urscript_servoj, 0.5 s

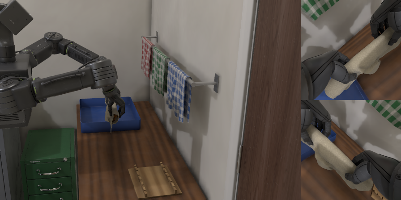R joints 104 8 -109 97 79 -63 95, 474 93 168, -26 13 -96, 96 6 -26, 11, tips 13 28 103, 18 52 105, 3 52 104, -10 50 103, -23 52 92. L joints 114 61 -123 115 85 -52 47, 483 223 170, -27 -10 -96, -95 19 25, 14, tips 13 -27 104, 18 -56 105, 3 -53 105, -11 -50 102, -23 -53 92. Torso joints 702. Base. Camera 194 -1437 781, 27 91 -33, 96 -28 2
servoj([1.8202, 0.1355, -1.9104, 1.6960, 1.3744, -1.0950, 1.6561]) # right
rq_move(219) # right
set_thumb([0.013, 0.028, 0.103]) # right
set_index([0.018, 0.052, 0.105]) # right
set_middle([0.003, 0.052, 0.104]) # right
set_ring([-0.010, 0.050, 0.103]) # right
set_little([-0.023, 0.052, 0.092]) # right
servoj([1.9952, 1.0589, -2.1531, 2.0004, 1.4879, -0.9154, 0.8228]) # left
rq_move(209) # left
set_thumb([0.013, -0.027, 0.104]) # left
set_index([0.018, -0.056, 0.105]) # left
set_middle([0.003, -0.053, 0.105]) # left
set_ring([-0.011, -0.050, 0.102]) # left
set_little([-0.023, -0.053, 0.092]) # left
set_torso([0.702])
set_base([0.000, 0.000, 0.0000])

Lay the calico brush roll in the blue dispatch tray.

servoj([1.8207, 0.1345, -1.9102, 1.6966, 1.3749, -1.0963, 1.6580]) # right
rq_move(253) # right
set_thumb([0.014, 0.036, 0.101]) # right
set_index([0.018, 0.047, 0.104]) # right
set_ring([-0.010, 0.049, 0.102]) # right
set_little([-0.023, 0.050, 0.092]) # right
servoj([1.9957, 1.0594, -2.1531, 2.0019, 1.4869, -0.9156, 0.8241]) # left
rq_move(254) # left
set_thumb([0.014, -0.038, 0.101]) # left
set_index([0.018, -0.049, 0.103]) # left
set_middle([0.003, -0.053, 0.104]) # left
set_little([-0.023, -0.052, 0.092]) # left
set_base([0.008, -0.003, 0.0392])
